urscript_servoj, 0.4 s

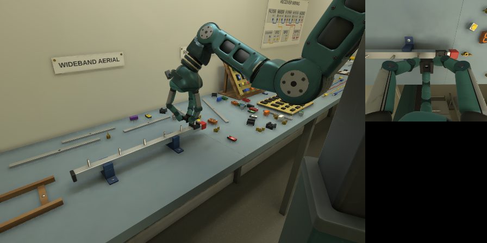R joints -64 15 97 32 -89 129, 213 396 99, 1 -1 -100, 52 -85 2, 28, tips 0 -22 151, 21 12 151, -18 10 151. Torso joints 799. Base. Camera -344 186 368, 84 34 -44, 37 -93 0
servoj([-1.1096, 0.2655, 1.6975, 0.5633, -1.5584, 2.2435])
rq_move(207)
set_thumb([0.000, -0.022, 0.151])
set_index([0.021, 0.012, 0.151])
set_middle([-0.018, 0.010, 0.151])
set_torso([0.799])
set_base([0.000, 0.000, 0.0000])

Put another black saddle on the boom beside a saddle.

servoj([-1.1642, 0.2711, 1.6504, 0.5347, -1.4849, 2.2805])
rq_move(233)
set_thumb([0.000, -0.016, 0.149])
set_index([0.013, 0.006, 0.148])
set_middle([-0.014, 0.008, 0.149])
set_base([0.000, 0.000, 0.0002])
